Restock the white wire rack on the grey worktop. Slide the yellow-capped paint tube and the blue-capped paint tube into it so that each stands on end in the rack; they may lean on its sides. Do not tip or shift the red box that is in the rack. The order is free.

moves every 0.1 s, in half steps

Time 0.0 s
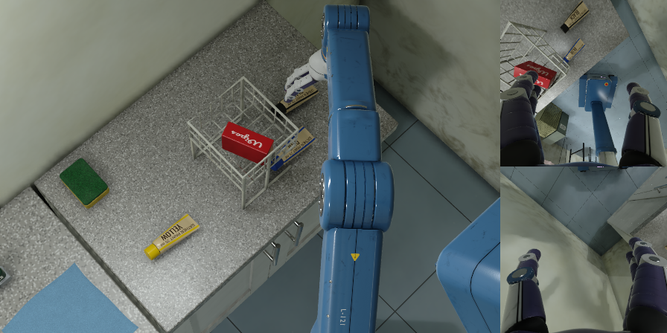C569 R657824411500600500400500502126t500425646i512574647m488574647e655744327 L544824414500600500600500498126t500575645i512426647m488426647e542744330

R500498492 L501498493t500499500i500501500m500501500
L501502499500504500500t500488500i500512500m500512500
L501518499500508503500i500512500m500512500
L504538498497514506500t500489500i500511500m500511500
L506556500495522509500t500493499i500511499m500511499
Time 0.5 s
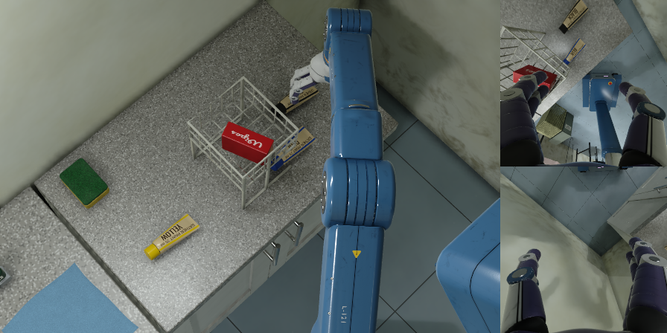C569 R657824411500600500400500502126t500425646i512574647m488574647e655744327 L545829415497600499599503490106t500562646i512439647m488439647e543747332

L507570501493528510500t500494500i500511500m500511500
L509578502495530512500t500494500i500511500m500511500
L507582501495532512500t500494500i500512500m500512500
L504582498493532510500t500493500i500512500m500512500
L502586491493532510500t500492500i500512500m500512500
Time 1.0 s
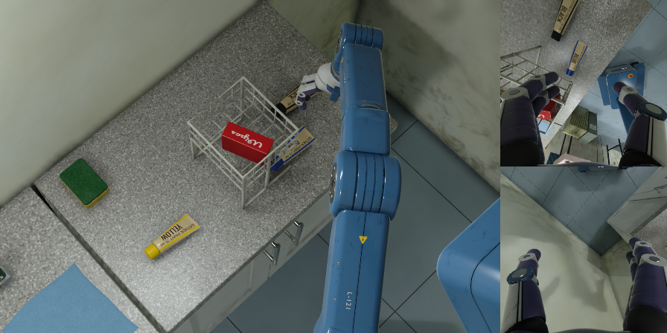C569 R657824412500600500400500502126t500425646i512574647m488574647e655744327 L546850418486599495592511462078t500553646i512457647m488457647e548760339

L501590487493534510500t500491500i500511500m500511500
L499590486492534512500t500491500i500505500m500505500
L499588486492532512500t500491500i500504500m500504500
L491590481491530510500t500491500
L473594473490530508500t500500499
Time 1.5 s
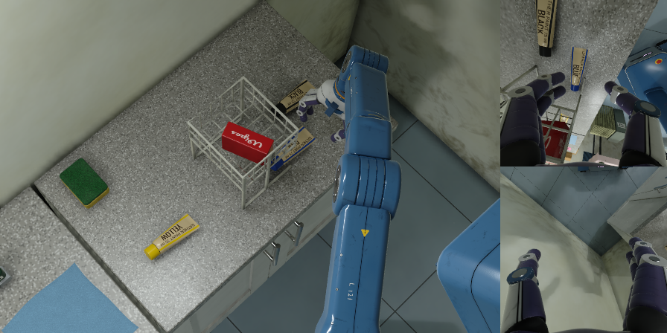C569 R657824412500600500400500502126t500425646i512574647m488574647e655744327 L545872419475597496575516436057t500539646i512465647m488465647e552776345

L456586465490524505500t500492499i500508499m500508499
L448574459490518502500t500496500i500501500m500501500
L454560458492512500500t500490499i500506499m500506499
L468548460493506502500t500499500i500497500m500497500
L484530467
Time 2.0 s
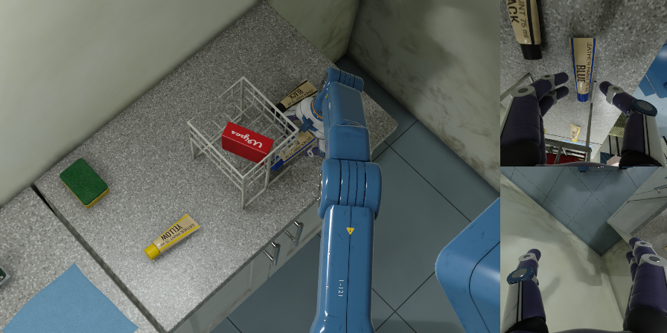C569 R656824411500600500400500502126t500425646i512574647m488574647e655744327 L535887417473596495567515427047t500533645i512469646m488469646e547785347

L494518471
hold
R500498494 L499508469
hold
hold
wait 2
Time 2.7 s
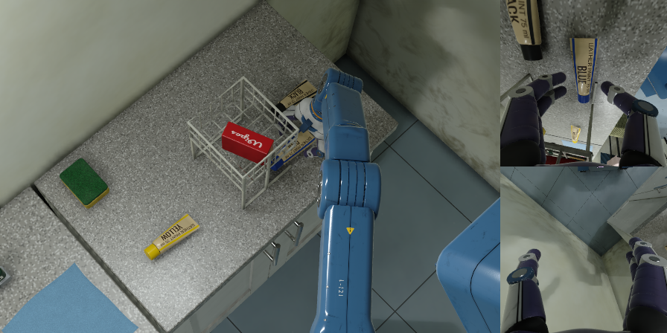C569 R657824412500600500400500502126t500425646i512574647m488574647e655745328 L535887417473596496567515427051t500535645i512467646m488467646e546786347

L498508466
hold
hold
hold
L499522469496498499500
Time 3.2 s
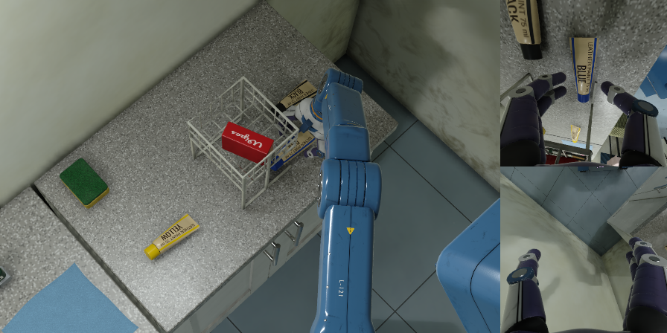C569 R657824412500600500400500502126t500425646i512574647m488574647e655745328 L535887417473596496567515427051t500535645i512467646m488467646e546785347

L497534470497494497500
L496546469498492496500
L496552466497492497500t500495500i500504500m500504500
L498546466497494497500
L500538465i500504500m500504500
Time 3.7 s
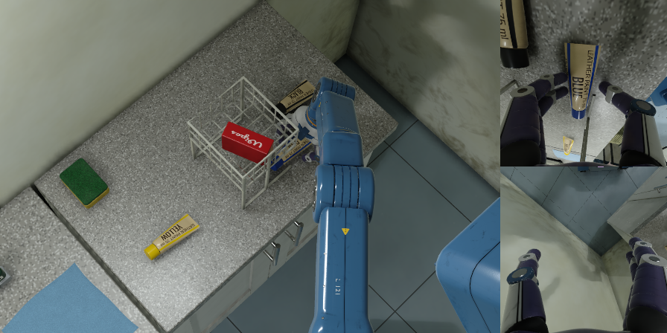C569 R657824412500600500400500502126t500425646i512574647m488574647e655745328 L535897417477597497572515432045t500531645i512469646m488469646e545792348

L498526466t500496500i500501500m500504500
L498520463t500496500i500499500m500499500
Lm500499500
Lt500496500
hold
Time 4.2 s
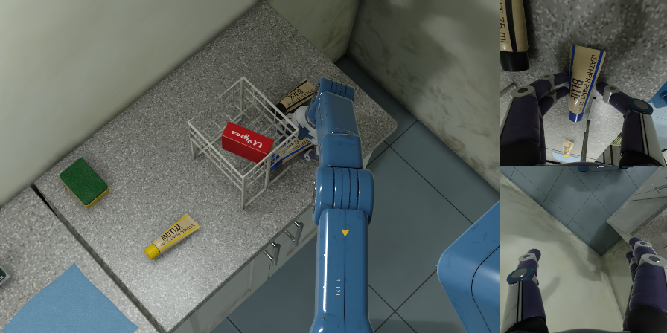C569 R657824411500600500400500502126t500425646i512574647m488574647e655745328 L535897418477597497572515432040t500526645i512469646m488470646e545794348

L497520459t500497501
Lt500497501
Lt500497501
Lt500496500
Lt500495500
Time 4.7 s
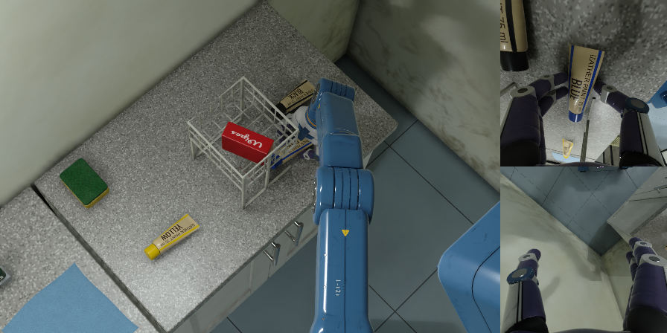C569 R657824411500600500400500502126t500425646i512574647m488574647e655745328 L535897418477597497572515432037t500523645i512469646m488469646e545794348

Lt500495498i500504499m500504499
Lt500485494i500513497m500514497
Lt500476489i500521495m500523494
Lt500475488i500522494m500524493
Lt500474488i500522494m500524493
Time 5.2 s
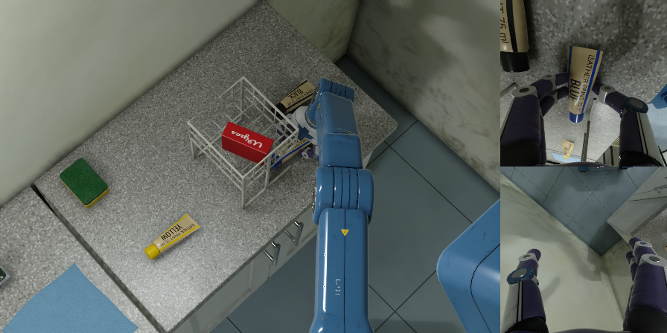C569 R657824412500600500400500502126t500425646i512574647m488574647e655745328 L535897418477597498572515432031t500520644i512472646m488471646e545794348

L501516457
L511508461493506499500
L524500465493512499500
L540496471494520497500t500478490i500520494m500522493
L550496475496526496500t500483493i500515496m500517495
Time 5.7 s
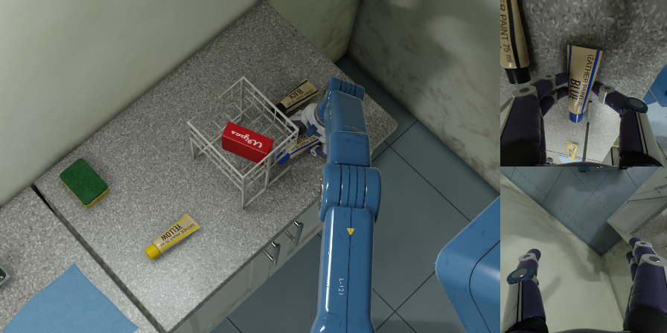C569 R657824412500600500400500502126t500425646i512574647m488574647e655745328 L541895420479598501564515425031t500519644i512472646m488471646e547791347

L554500476497530494500t500481493i500516496m500518495
L553504478497532494500t500479491i500519495m500521494
L554510479497534494500t500476489i500521494m500523493
L553512481497532494500t500474488i500522494m500524493
L551514479497530494500
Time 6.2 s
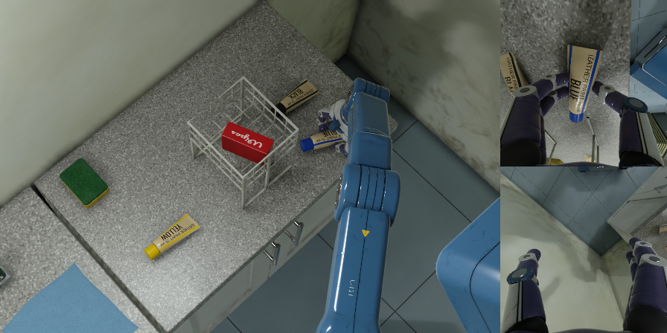C569 R657824412500600500400500502126t500425646i512574647m488574647e655745327 L557895423485599509541514410031t500520644i512472646m488471646e554790346

L544518475498528496500
L531522472497520497500
L517522469494514497500t500482492i500516495m500517495
L506518467t500494498i500505499m500505499
L498514463494502500500t500501500i500499500m500499500
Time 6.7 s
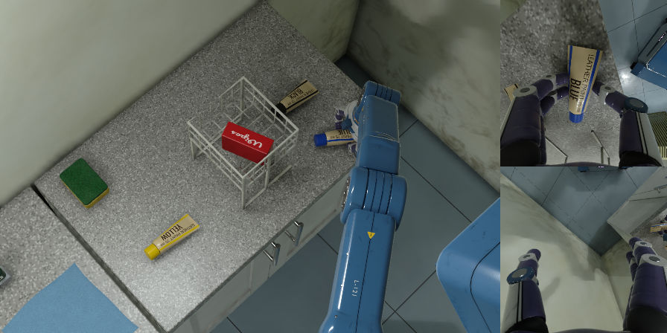C569 R657824412500600500400500502126t500425646i512574647m488574647e655745327 L564897424489599511528514405032t500520644i512472646m488471646e557793346

L495512463t500503500i500497500m500497500
Lt500506500i500495500m500495500
Lt500512500i500494500m500494500
Lt500510501i500498500m500497500
Li500501500m500502500
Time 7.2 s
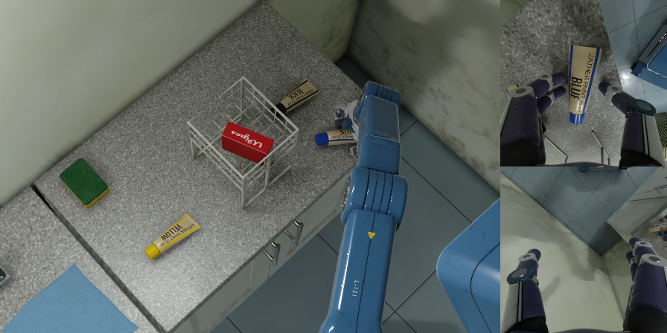C569 R657824412500600500400500502126t500425646i512574647m488574647e655745328 L564897424489599512528515405049t500532645i512466646m488465647e557793346

hold
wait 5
L492514461
hold
hold
hold
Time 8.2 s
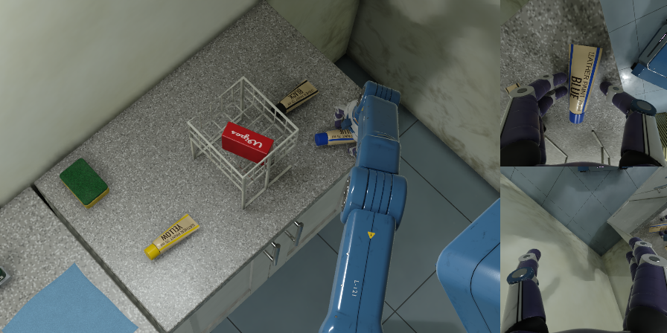C569 R657824412500600500400500502126t500425646i512574647m488574647e655745328 L564897424489599512528515405048t500533645i512468647m488468647e557793346

L490514461493502496500
L484510461492502490500
L477508463492502485500
L469508463490504478500
L464510462489506474500
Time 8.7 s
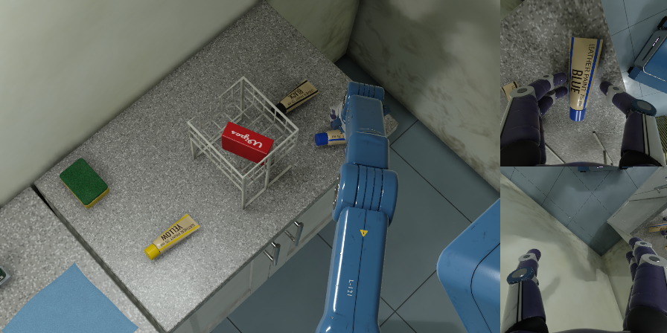C569 R657824412500600500400500502126t500425646i512574647m488574647e655745328 L560896424500599511528511405048t500533645i512468647m488468647e552790347

L463512461489506471500
L467516459487506472500
L471518457489504474500t500495500i500505500m500505500
L480518457491504481500
L485518457491504486500t500495500i500505500m500505500
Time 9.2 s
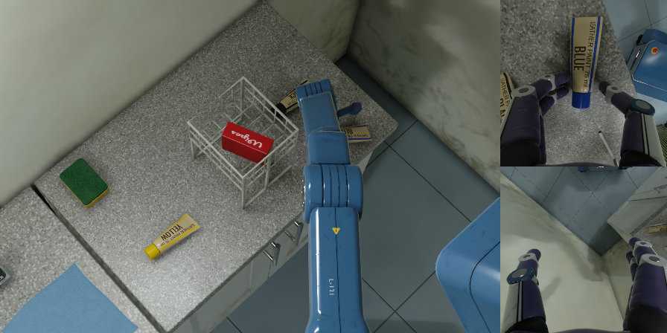C569 R657824412500600500400500502126t500425646i512574647m488574647e655745328 L553896423523597506524501403042t500530645i512471647m488471647e540792348

Lt500495500i500505500m500505500
Lt500495500i500505500m500505500
Lt500495500i500505500m500505500
Lt500495500i500505500m500505500
Lt500495500i500505500m500505500
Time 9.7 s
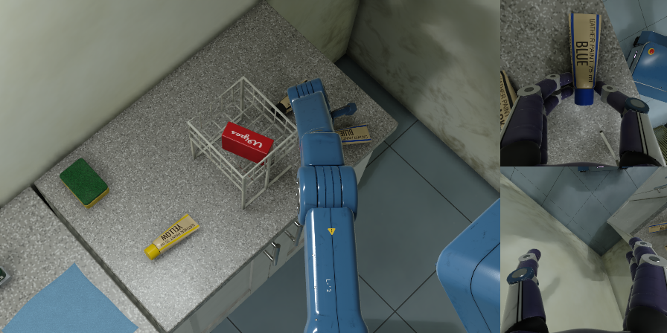C569 R657824412500600500400500502126t500425646i512574647m488574647e655745328 L552897422526596506523499403028t500523645i512477647m488478647e538793348

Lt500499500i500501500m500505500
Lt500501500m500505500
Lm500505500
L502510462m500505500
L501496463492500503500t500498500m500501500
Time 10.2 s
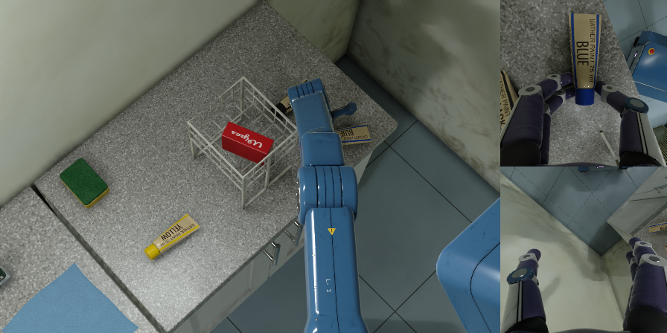C569 R657824412500600500400500502126t500425646i512574647m488574647e655745328 L552897422526596506523500403026t500524646i512478647m488484647e538793348

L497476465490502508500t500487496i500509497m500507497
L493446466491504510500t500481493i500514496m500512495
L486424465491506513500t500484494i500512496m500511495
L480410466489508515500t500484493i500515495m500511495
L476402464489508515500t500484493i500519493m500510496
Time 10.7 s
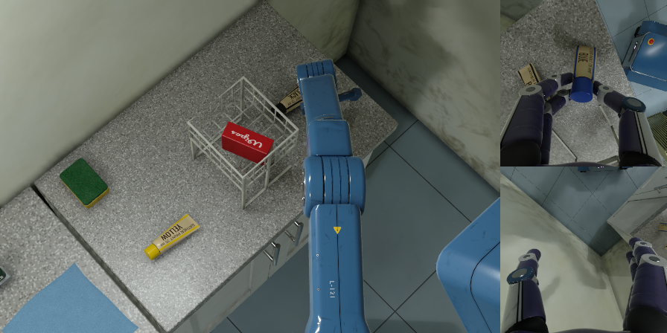C569 R657824412500600500400500502126t500425646i512574647m488574647e655745328 L548878424516599504519501402014t500516644i512478647m488492643e540778346

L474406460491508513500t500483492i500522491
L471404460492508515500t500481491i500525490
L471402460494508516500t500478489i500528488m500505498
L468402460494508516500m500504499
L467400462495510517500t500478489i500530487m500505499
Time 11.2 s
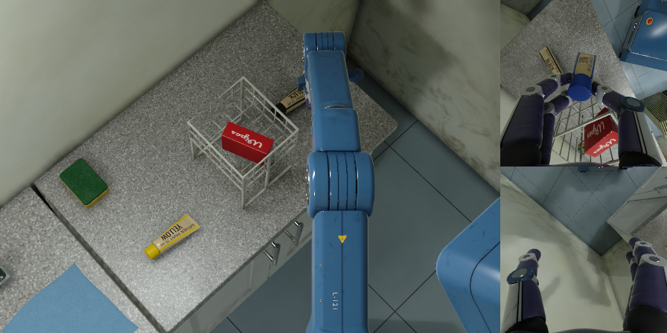C569 R657824412500600500400500502126t500425646i512574647m488574647e655745328 L541849420503600503512503401010t500514643i512478647m488497642e539758339

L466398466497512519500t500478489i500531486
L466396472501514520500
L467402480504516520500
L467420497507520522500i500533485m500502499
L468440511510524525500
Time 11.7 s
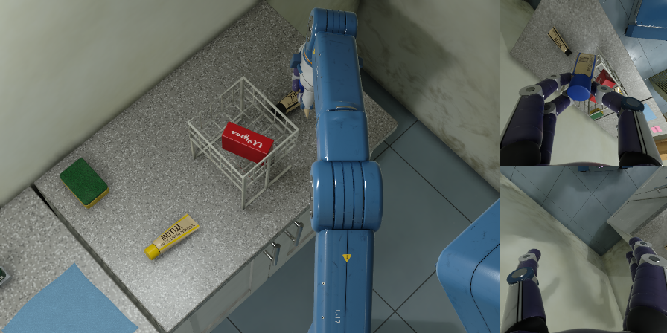C569 R657824412500600500400500502126t500425646i512574647m488574647e655745328 L531823418486599508498508400009t500514643i512478647m488498642e539744329

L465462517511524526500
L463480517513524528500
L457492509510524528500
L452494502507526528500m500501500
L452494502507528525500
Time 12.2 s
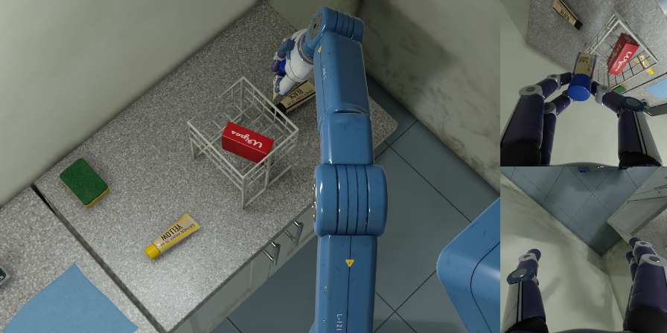C569 R657824412500600500400500502126t500425646i512574647m488574647e655745328 L522818423468593521475513404009t500514643i512478647m488498642e539740327

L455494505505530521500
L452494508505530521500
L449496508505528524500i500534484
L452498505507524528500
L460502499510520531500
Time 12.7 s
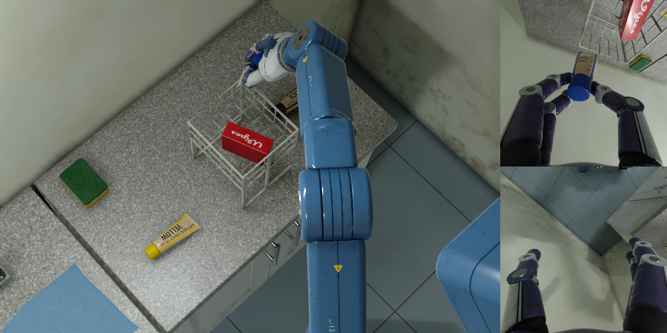C569 R657824412500600500400500502126t500425646i512574647m488574647e655745328 L508818427456582536447509416009t500514643i512478647m488497643e534738324

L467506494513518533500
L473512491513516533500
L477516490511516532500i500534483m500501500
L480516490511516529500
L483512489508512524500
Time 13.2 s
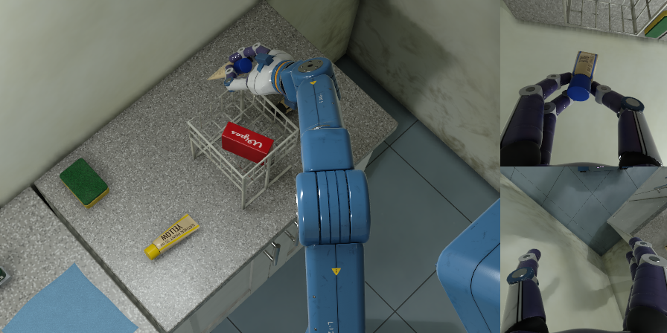C569 R657824412500600500400500502126t500425646i512574647m488574647e655745328 L500821427443563552433500426009t500514643i512478647m488497643e533738323

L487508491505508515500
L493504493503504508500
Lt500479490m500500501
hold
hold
